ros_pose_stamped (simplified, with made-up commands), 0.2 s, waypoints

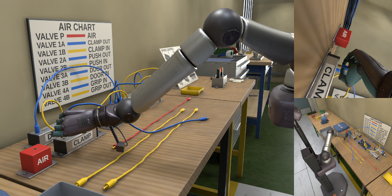R 739 404 66, 92 -17 -34, 21 97 9, 2, tips 17 34 106, 18 58 109, 7 45 63, -10 43 56, -22 42 51. Base. Camera 126 967 366, 45 -86 -24, -89 -46 -2
pose: {position: {x: 0.7388, y: 0.4043, z: 0.0665}, orientation: {x: 0.115, y: 0.811, z: -0.025, w: 0.573}}
gripper: {position: 0.0025}
thumb: {thumb_x: 0.0166, thumb_y: 0.0338, thumb_z: 0.1062}
index: {index_x: 0.0181, index_y: 0.0579, index_z: 0.1090}
middle: {middle_x: 0.0067, middle_y: 0.0447, middle_z: 0.0628}
ring: {ring_x: -0.0100, ring_y: 0.0429, ring_z: 0.0558}
little: {little_x: -0.0217, little_y: 0.0420, little_z: 0.0510}
base: {forward: 0.0000, left: 0.0000, turn_left: 0.000}

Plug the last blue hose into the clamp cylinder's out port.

pose: {position: {x: 0.7385, y: 0.4040, z: 0.0629}, orientation: {x: 0.115, y: 0.811, z: -0.025, w: 0.573}}
gripper: {position: 0.0000}
thumb: {thumb_x: 0.0181, thumb_y: 0.0424, thumb_z: 0.1022}
index: {index_x: 0.0199, index_y: 0.0479, index_z: 0.1037}
middle: {middle_x: 0.0066, middle_y: 0.0447, middle_z: 0.0629}
ring: {ring_x: -0.0106, ring_y: 0.0432, ring_z: 0.0553}
little: {little_x: -0.0214, little_y: 0.0420, little_z: 0.0510}
